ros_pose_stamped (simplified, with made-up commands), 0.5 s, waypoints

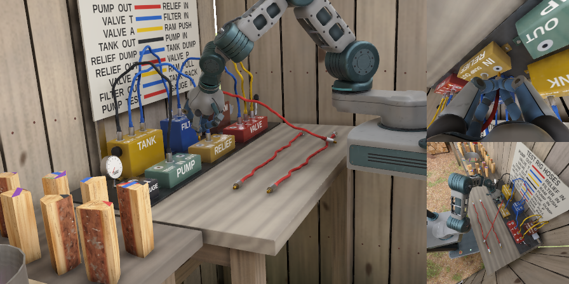R 607 205 118, 50 -29 -82, 85 34 40, 4, tips 0 -6 157, 10 0 158, 0 16 156, -17 0 156. Base. Camera -335 1281 445, 62 -74 -26, -78 -63 -7
pose: {position: {x: 0.6071, y: 0.2051, z: 0.1180}, orientation: {x: 0.574, y: 0.760, z: 0.037, w: 0.302}}
gripper: {position: 0.0037}
thumb: {thumb_x: 0.0000, thumb_y: -0.0062, thumb_z: 0.1570}
index: {index_x: 0.0102, index_y: 0.0000, index_z: 0.1576}
middle: {middle_x: 0.0000, middle_y: 0.0165, middle_z: 0.1560}
ring: {ring_x: -0.0167, ring_y: 0.0000, ring_z: 0.1556}
base: {forward: 0.0000, left: 0.0000, turn_left: 0.000}

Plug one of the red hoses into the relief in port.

pose: {position: {x: 0.6078, y: 0.2045, z: 0.1129}, orientation: {x: 0.573, y: 0.761, z: 0.038, w: 0.302}}
gripper: {position: 0.0000}
thumb: {thumb_x: 0.0000, thumb_y: 0.0098, thumb_z: 0.1480}
index: {index_x: -0.0138, index_y: 0.0000, index_z: 0.1426}
middle: {middle_x: 0.0000, middle_y: -0.0035, middle_z: 0.1450}
ring: {ring_x: 0.0023, ring_y: 0.0000, ring_z: 0.1456}
base: {forward: 0.0001, left: 0.0000, turn_left: 0.000}
